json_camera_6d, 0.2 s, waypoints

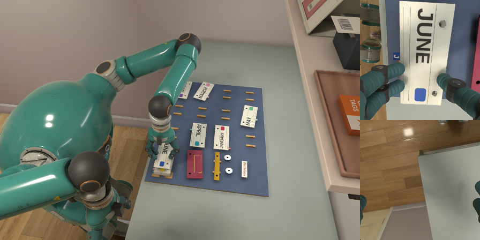R -161 258 708, 0 71 70, 27 -68 68, 126, tips 0 -75 146, 12 74 147, -12 74 147. L -62 126 1099, 0 71 71, 99 11 -10, 38, tips 0 29 146, 12 -26 147, -12 -26 147. Base. Camera 1754, 0 -71 -70
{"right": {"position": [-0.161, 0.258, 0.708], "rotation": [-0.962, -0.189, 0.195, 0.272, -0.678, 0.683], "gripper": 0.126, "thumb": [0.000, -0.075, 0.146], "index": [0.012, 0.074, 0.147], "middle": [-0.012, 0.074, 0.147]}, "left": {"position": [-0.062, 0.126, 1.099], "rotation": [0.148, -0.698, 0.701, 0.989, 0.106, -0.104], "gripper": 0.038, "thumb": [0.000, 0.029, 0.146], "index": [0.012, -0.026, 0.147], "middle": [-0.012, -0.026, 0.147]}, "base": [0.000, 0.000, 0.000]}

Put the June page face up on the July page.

{"right": {"position": [-0.161, 0.258, 0.708], "rotation": [-0.962, -0.190, 0.196, 0.273, -0.678, 0.683], "gripper": 0.126, "thumb": [0.000, -0.075, 0.146], "index": [0.012, 0.074, 0.147], "middle": [-0.012, 0.074, 0.147]}, "left": {"position": [-0.062, 0.140, 1.113], "rotation": [0.149, -0.699, 0.699, 0.989, 0.100, -0.110], "gripper": 0.023, "thumb": [0.000, 0.014, 0.141], "index": [0.012, -0.015, 0.144], "middle": [-0.012, -0.015, 0.144]}, "base": [0.000, 0.000, 0.000]}
